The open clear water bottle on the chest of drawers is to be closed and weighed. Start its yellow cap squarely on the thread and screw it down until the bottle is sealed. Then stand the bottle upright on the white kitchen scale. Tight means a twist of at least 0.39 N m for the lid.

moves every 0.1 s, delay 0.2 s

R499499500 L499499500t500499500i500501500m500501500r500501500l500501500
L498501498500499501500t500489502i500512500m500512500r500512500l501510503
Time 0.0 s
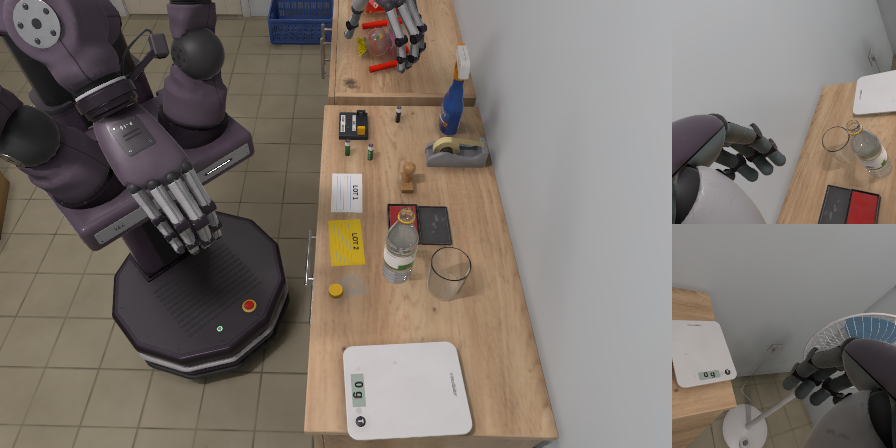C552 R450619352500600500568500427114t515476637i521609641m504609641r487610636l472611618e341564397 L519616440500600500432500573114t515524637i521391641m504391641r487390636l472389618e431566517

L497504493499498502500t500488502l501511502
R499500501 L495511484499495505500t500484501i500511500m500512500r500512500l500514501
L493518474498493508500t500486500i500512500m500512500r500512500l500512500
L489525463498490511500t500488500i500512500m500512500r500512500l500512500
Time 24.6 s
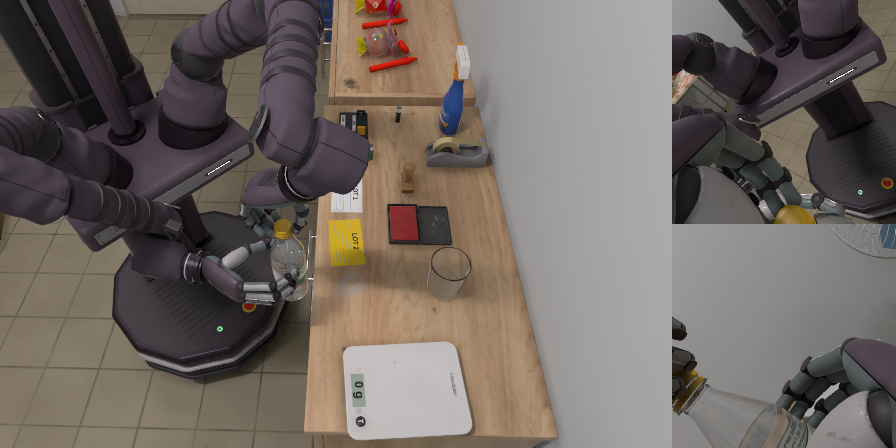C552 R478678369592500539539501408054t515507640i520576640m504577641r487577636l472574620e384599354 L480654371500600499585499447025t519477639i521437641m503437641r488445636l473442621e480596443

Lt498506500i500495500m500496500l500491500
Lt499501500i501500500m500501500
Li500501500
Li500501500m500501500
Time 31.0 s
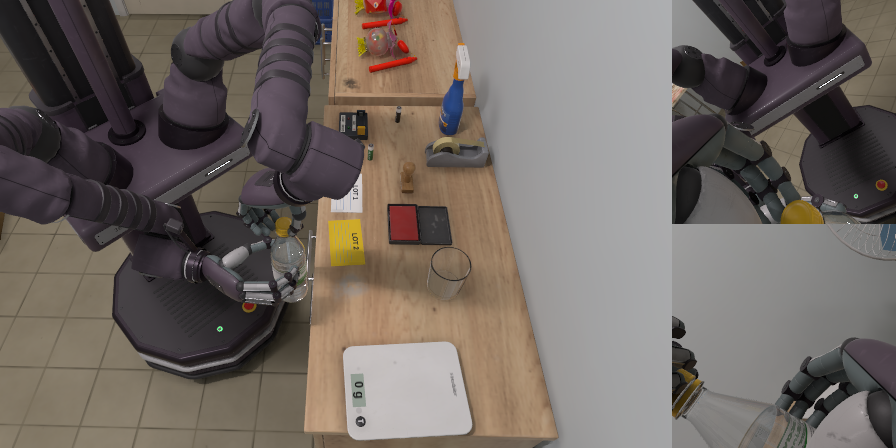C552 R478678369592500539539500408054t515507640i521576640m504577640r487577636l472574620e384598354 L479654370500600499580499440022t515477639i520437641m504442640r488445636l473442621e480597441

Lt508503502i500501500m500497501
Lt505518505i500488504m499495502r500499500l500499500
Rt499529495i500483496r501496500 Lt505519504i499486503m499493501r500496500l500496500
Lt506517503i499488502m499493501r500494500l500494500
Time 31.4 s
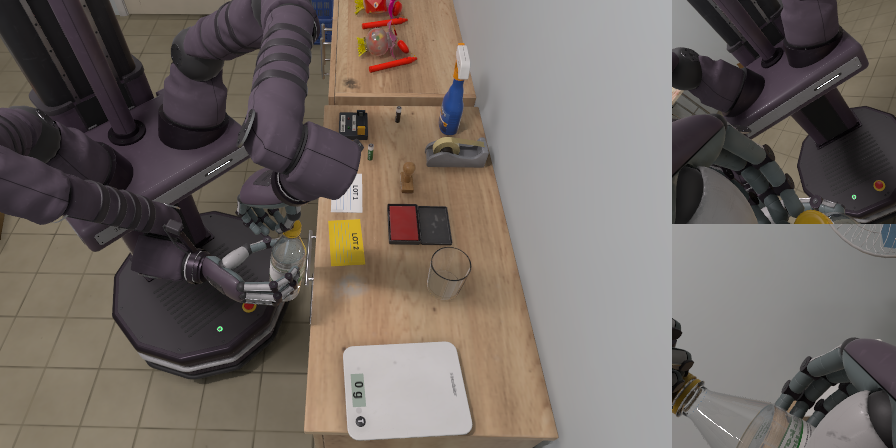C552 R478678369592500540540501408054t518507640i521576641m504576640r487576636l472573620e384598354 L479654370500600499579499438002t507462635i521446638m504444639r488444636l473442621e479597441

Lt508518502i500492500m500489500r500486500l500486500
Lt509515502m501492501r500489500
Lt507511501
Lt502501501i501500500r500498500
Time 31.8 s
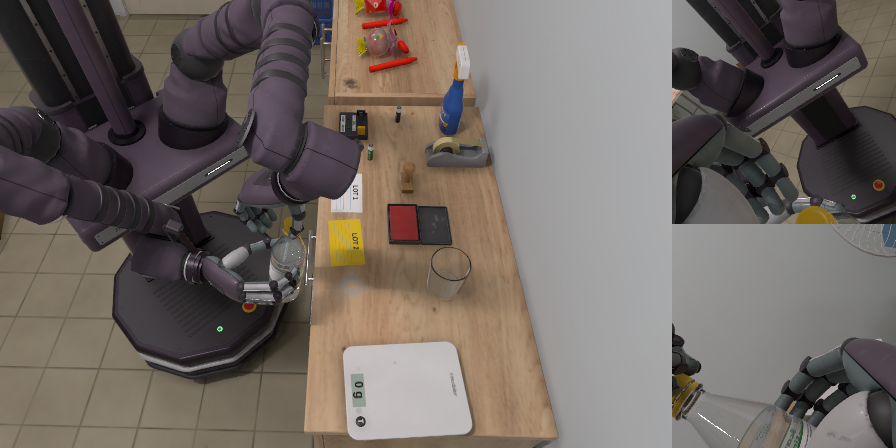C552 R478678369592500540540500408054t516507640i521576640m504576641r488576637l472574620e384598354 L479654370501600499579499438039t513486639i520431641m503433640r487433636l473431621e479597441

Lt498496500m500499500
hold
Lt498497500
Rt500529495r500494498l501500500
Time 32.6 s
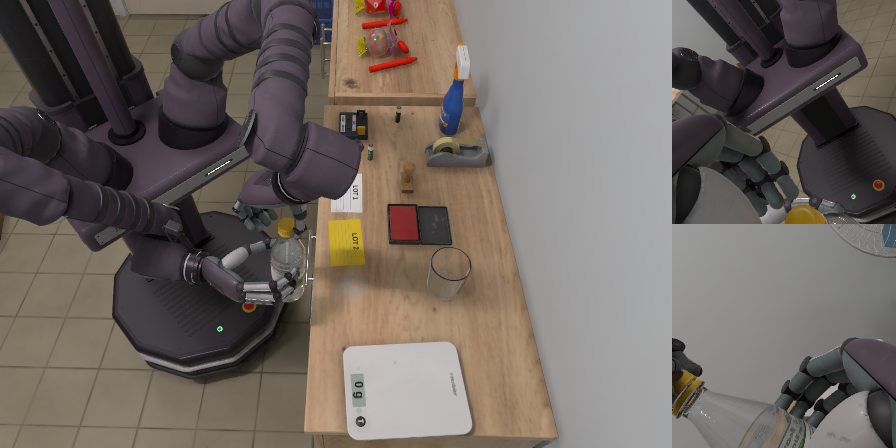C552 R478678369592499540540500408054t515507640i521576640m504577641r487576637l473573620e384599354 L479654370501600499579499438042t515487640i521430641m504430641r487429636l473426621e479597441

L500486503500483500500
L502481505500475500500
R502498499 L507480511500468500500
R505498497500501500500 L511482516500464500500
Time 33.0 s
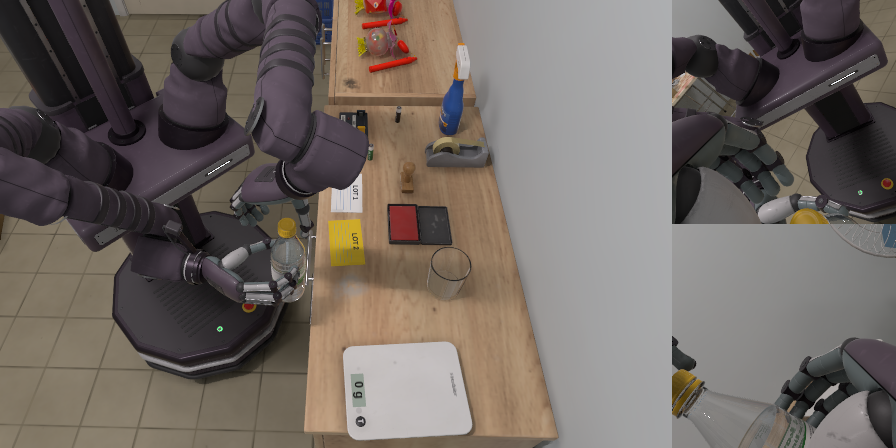C552 R478678369592499540540500408054t515507640i521576640m504577641r487577637l472573620e384599354 L479651371501600499587499451070t515500640i521416641m504416641r487415636l473413621e479595442

R513498490 L516487523500463501500
R521498483500502500500 L520491527500464501500
R531498474499503500500 L523494530500465501500
R539497469499503500500 L523495531499465500500
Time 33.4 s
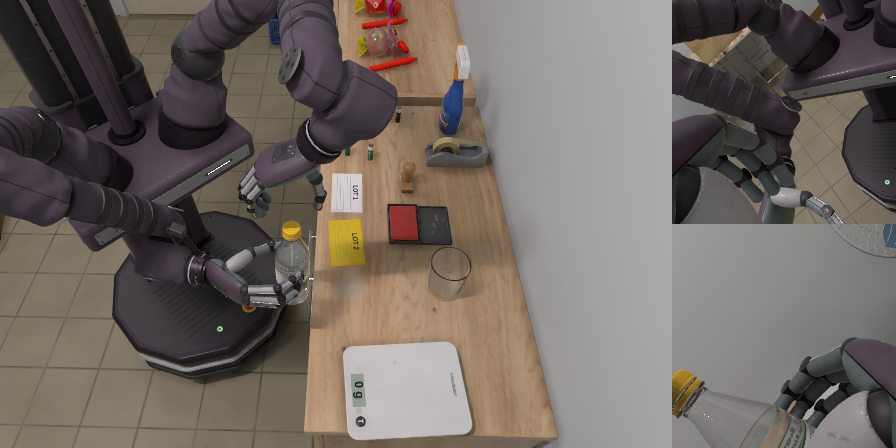C552 R481678367592499539539500408054t515507640i521576640m504577641r487576637l472573620e384599354 L484645377501600500600499494070t515501640i521416641m504415641r487415636l473413621e480588455

R543497465500504500500 L522494531499465500500
R544497463500504500500 L522493531500465500500
R545497462500504500500e520514502 L522492531500466501500
R545497462500505500500 L523492531500466501500
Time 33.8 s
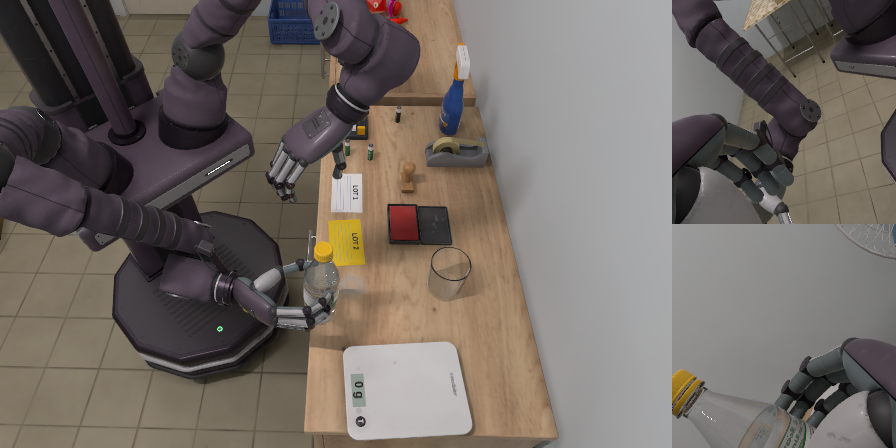C552 R495678355593499536536500407054t515507640i521576640m504577641r487577637l472573620e388602353 L493643388501600500592499538070t515501640i521416641m504415641r487415636l473413621e478579473

R545498463500505501500 L523491531500465500500
R544498463500505501500 L522490531500465500500
R544498463499505500500 L521490529500467499500
R543499464499505500500 L519492526499470499500
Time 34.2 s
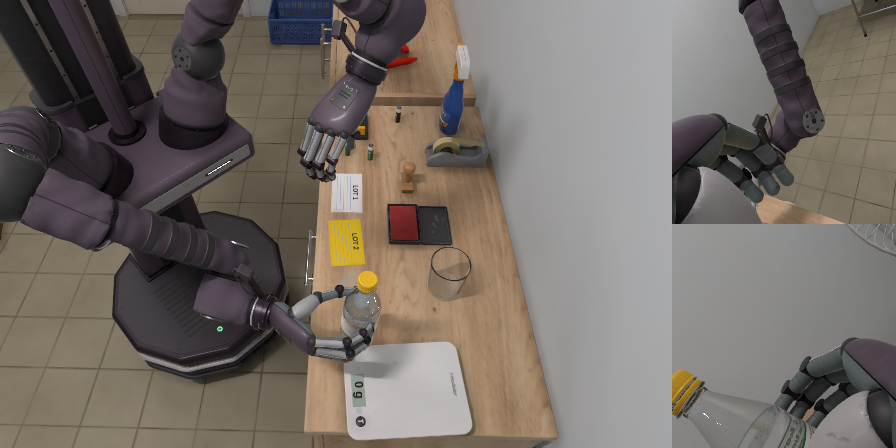C552 R513678341595499531531500405054t515507640i521576640m504577641r487577637l472573620e395608354 L502641399500600501567500575070t515501640i521416641m504415641r487415636l473413621e469573487

R539502467500504500500 L515493520500477500500
R533504471500504500500 L510495515500484500500
R525505478 L505497509500491500500
R518506484
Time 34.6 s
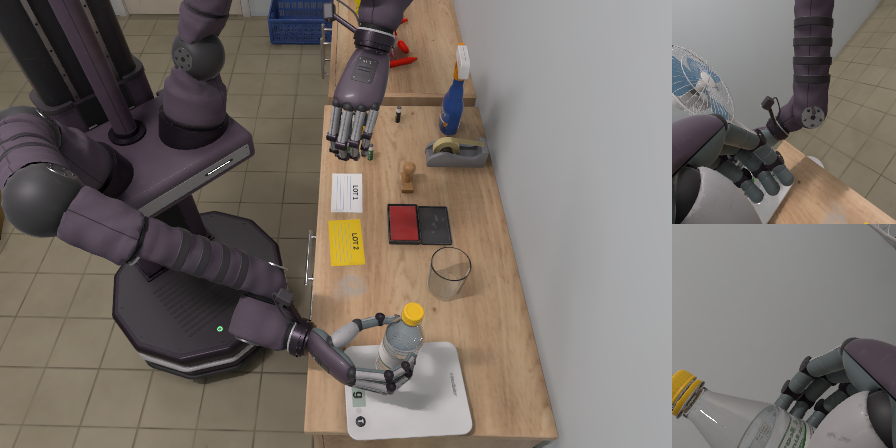C552 R528679327596499527527500404054t515507640i521576640m504577641r487577637l472573620e403617354 L509638408500600500536500593070t515501640i521416641m504415641r487415636l473413621e460568495

R511504490
R506503495
R502500498
hold
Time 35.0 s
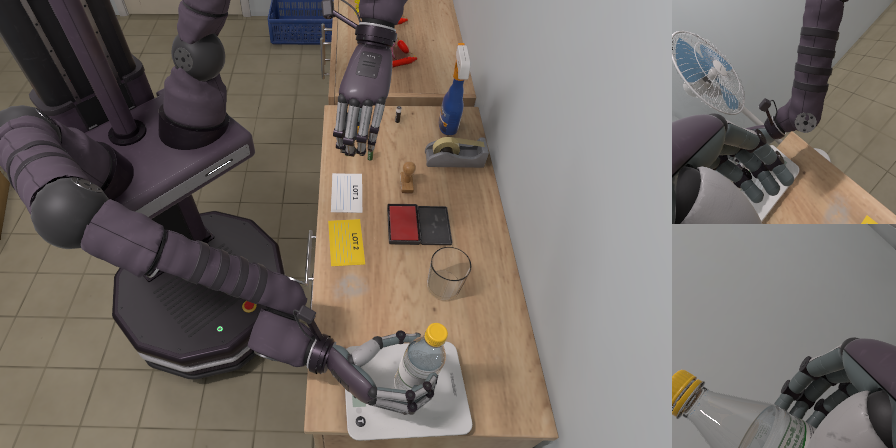C552 R535681322597499525525500403054t515507640i521576640m504577641r487577637l472573620e408625355 L510638409500600500531500595070t515501640i521416641m504415641r487415636l473413621e458567497

hold
hold
hold
hold
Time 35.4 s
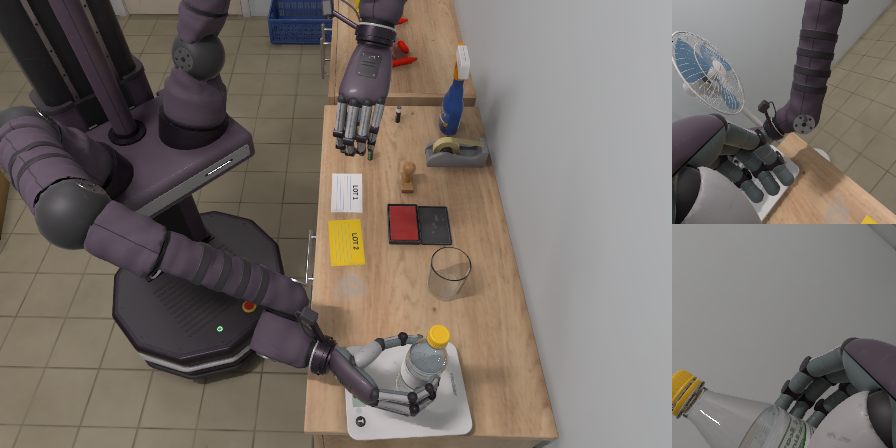C552 R536682321597500525525499403054t515507640i521576640m504577641r487577637l472573620e409626355 L510638409500600500531500595070t515501640i521416641m504415641r487415636l473413621e458567497

R497498499 L498499500
hold
hold
hold
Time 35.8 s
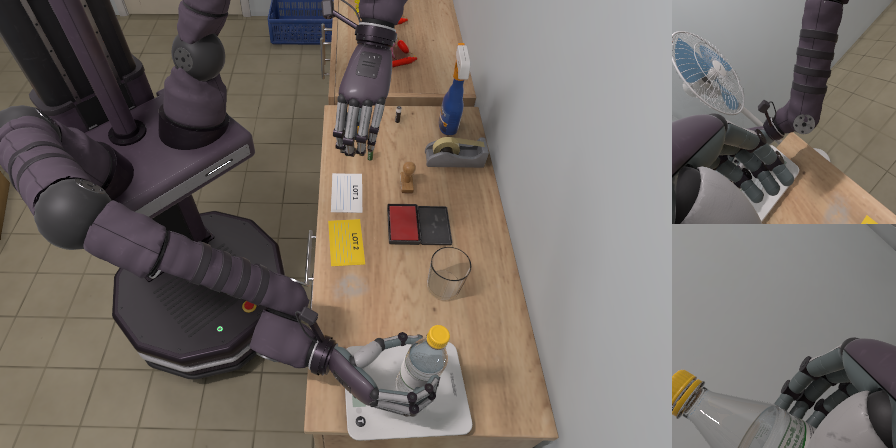C552 R536682321597500525525499403054t515507640i521576640m504577641r487577637l472573620e409626355 L510638409500600500531500595070t515501640i521416641m504415641r487415636l473413621e458567497

hold
R499498501501500499500
R499499501502500497500
R499500500502500495500
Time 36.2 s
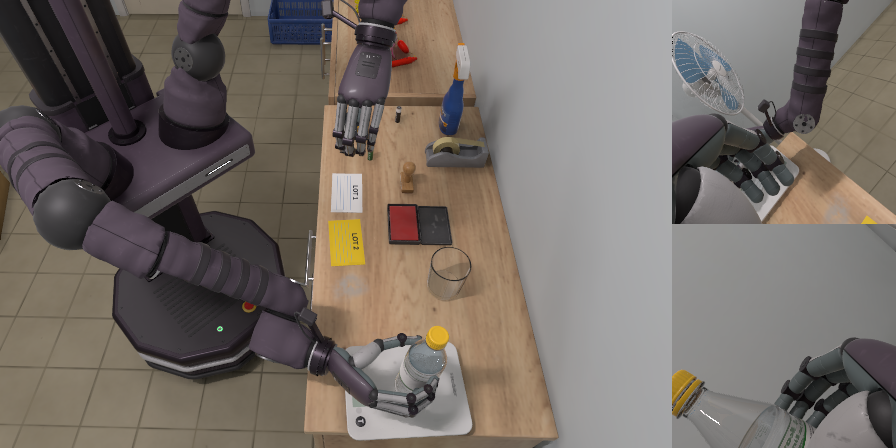C552 R535682321597500525525500403054t515507640i521576640m504577641r487577637l472573620e409626355 L509638409500600500531500595070t515501640i521416641m504415641r487415636l473413621e458567497

R499501500502500494500
R499502500501500495500
R499504501
R499504500
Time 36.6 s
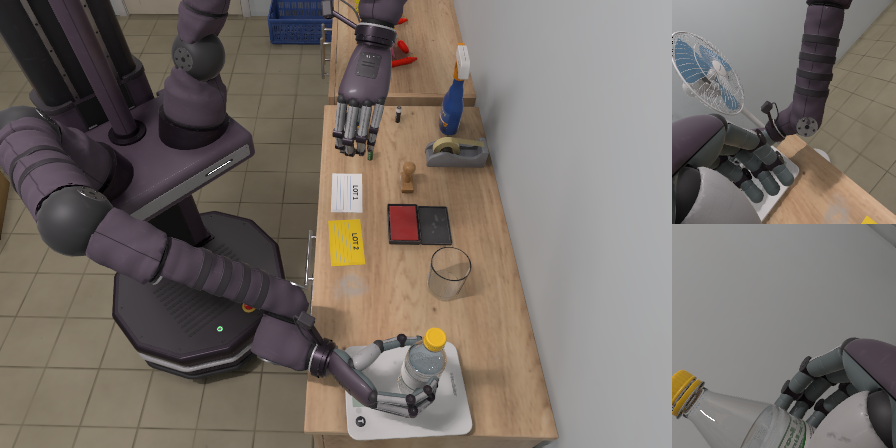C552 R535682321597493525525501403054t515507640i521576640m504577641r487577637l472573620e409629354 L510638409500600500531500595070t515501640i521416641m504415641r487415636l473413621e458567497

R499503500
hold
hold
Rt500522497i499487497m500494498r501496499
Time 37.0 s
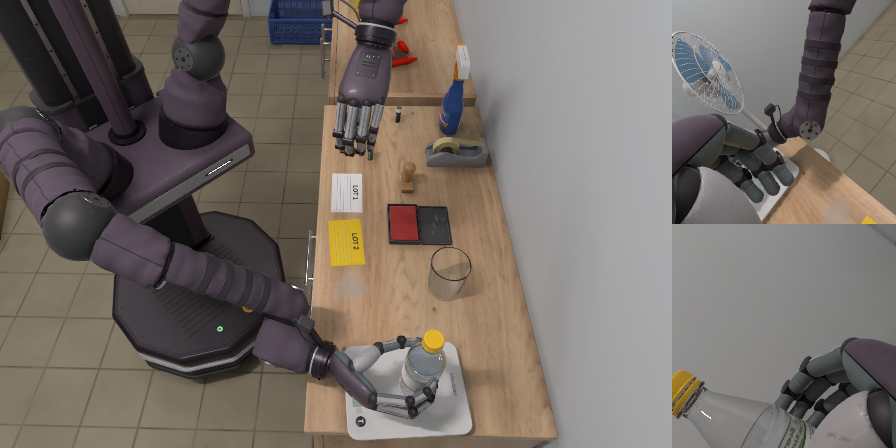C552 R536684321597492524525500403054t515507640i521576640m504577641r487577637l472573620e409632354 L509638409500600500531500595070t515501640i521416641m504415641r487415636l473413621e458567497

Rt500508499i500496499m500498499r500499500 L499499500
Rt500499500i500501500m500501500r500501500l500501500
Rt500497500i500503500m500503500r500503500l500504500
Rt500495500i500504500m500504500r500505500l500505500
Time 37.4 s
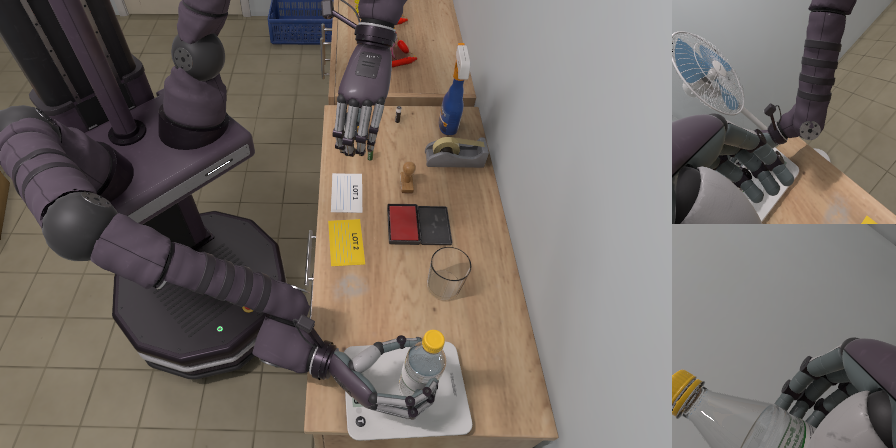C552 R536684321597492524525500403056t515507640i521577640m504578641r487577637l472573620e409632354 L510638409500600500531500595070t515501640i521416641m504415641r487415636l473413621e458567497

Rt500492499i500508500m500508500r500508499l500513500
Ri500506500m500505500r500506499
Rt500498500i500503500m500502500r500503499
Ri500499500
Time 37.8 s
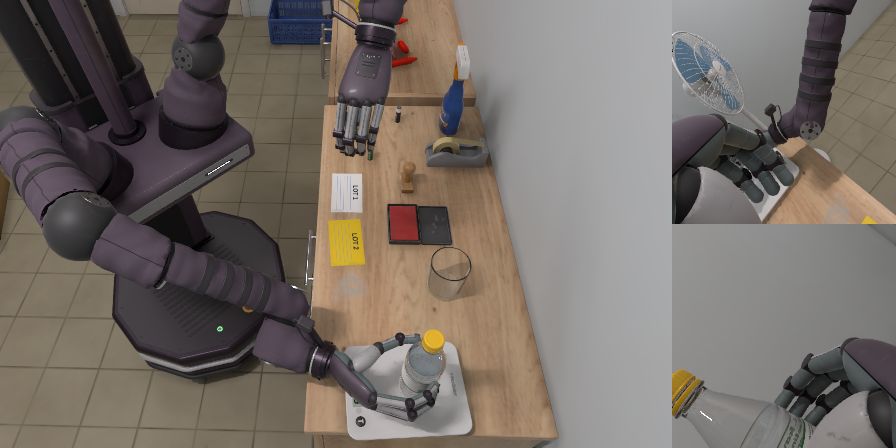C552 R536684321597492524525500403070t516499640i521584640m504584641r487585637l472584621e409632354 L510638409500600500531500595070t515501640i521416641m504415641r487415636l473413621e458567497

Rt500502500i500499500r500499500
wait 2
R494499499t500488500i500512500m500512500r500512500l501513500
R489498498t500485500i500515500m500515500r500515500l501515500
R480496495
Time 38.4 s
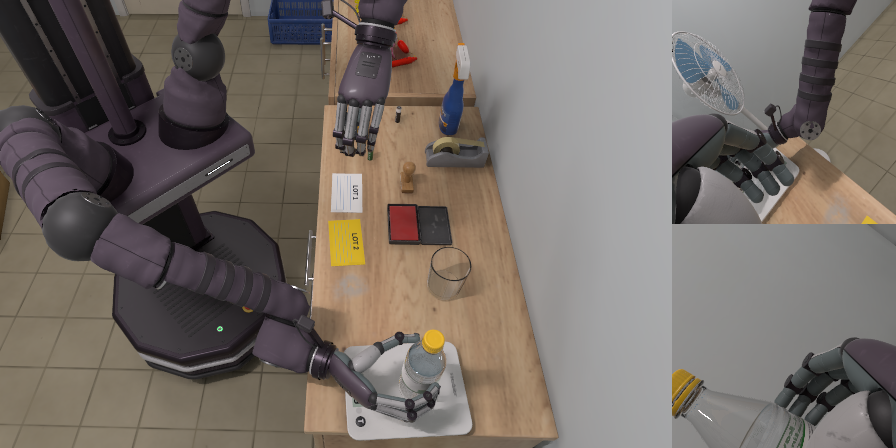C552 R536684321597492524525500403070t515499639i521584640m504585641r487585636l472588620e409632354 L510638409500600500531500595070t515501640i521416641m504415641r487415636l473413621e458567497

R472493494
R465489492e479479491
R460486491
R459481490
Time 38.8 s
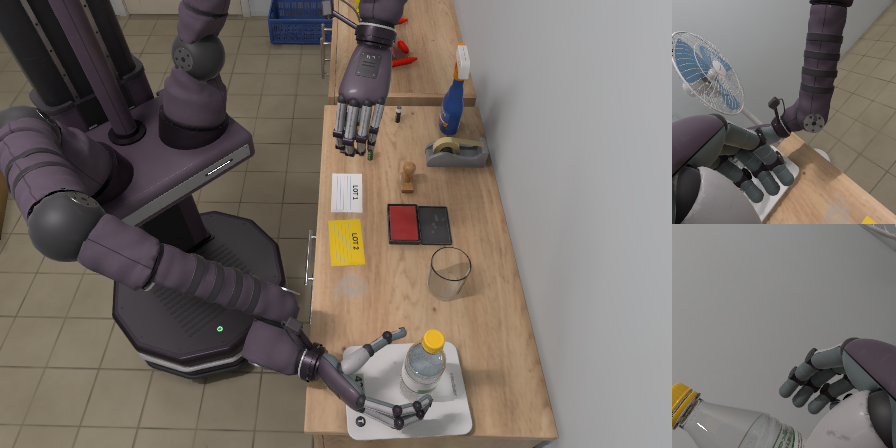C552 R529683320597492524524501403100t515484639i521599641m504600641r487600636l473603620e405629352 L510638409500600500531500595070t515501640i521416641m504415641r487415636l473413621e458567497

R459480490
R467481492
R476486495
R487492497
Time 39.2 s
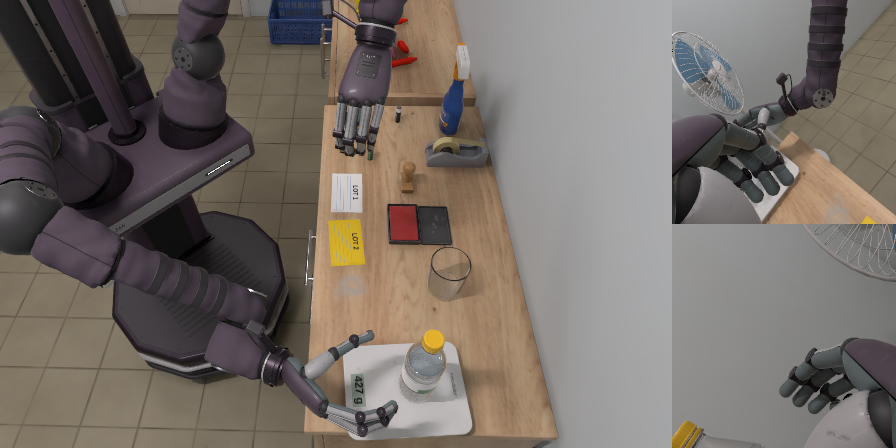C552 R515677316597492524524500403100t515484639i521599640m504600641r487600636l473603620e395619348 L509638409500600500531500595070t515501640i521416641m504415641r487415636l473413621e458567497

R494497499
hold
hold
hold
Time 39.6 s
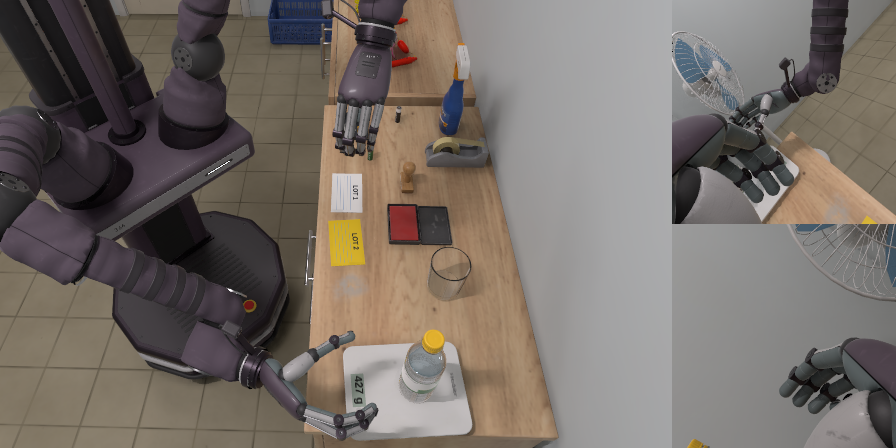C552 R509674314597492524524501403100t515484639i521599640m504600641r487600636l473603620e390615348 L509638409500600500531500595070t515501640i521416641m504415641r487415636l473413621e458567497

hold
hold
R500499501
hold
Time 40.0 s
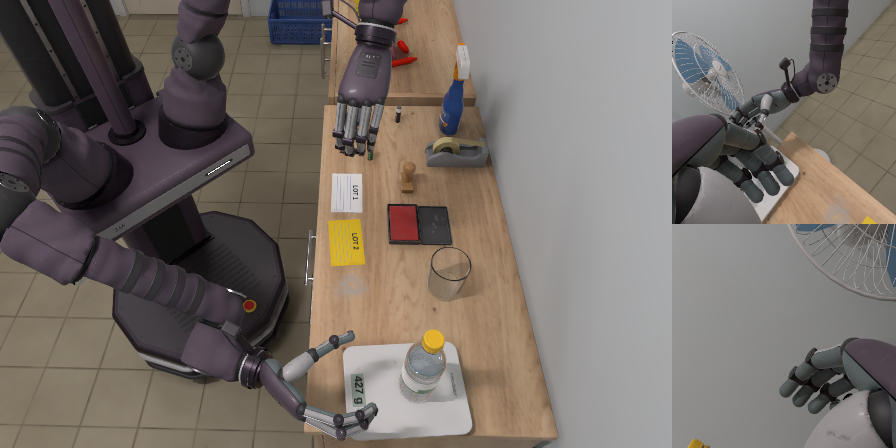C552 R509674314597492524525500403100t515484639i521599640m504600641r487600636l473603620e390615347 L509638409500600500531500595070t515501640i521416641m504415641r487415636l473413621e458567497

hold
hold
hold
hold
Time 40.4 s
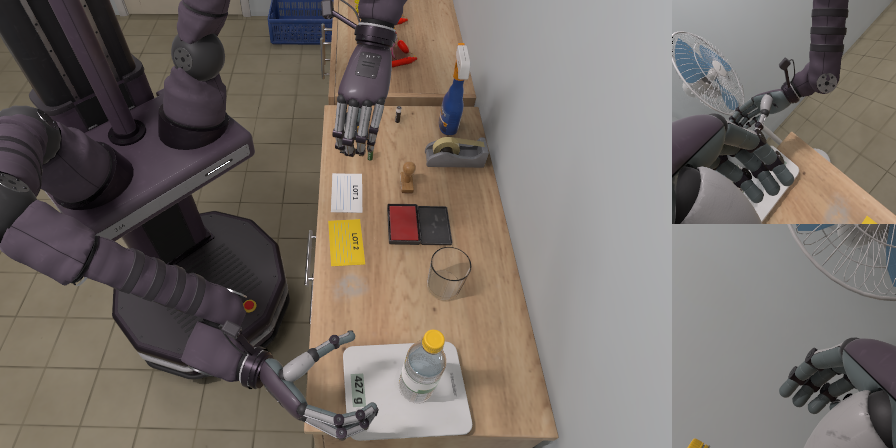C552 R509674314597492524525500403100t515484639i521599640m504600641r487600636l473603620e390615348 L509638409500600500531500595070t515501640i521416641m504415641r487415636l473413621e458567497

done
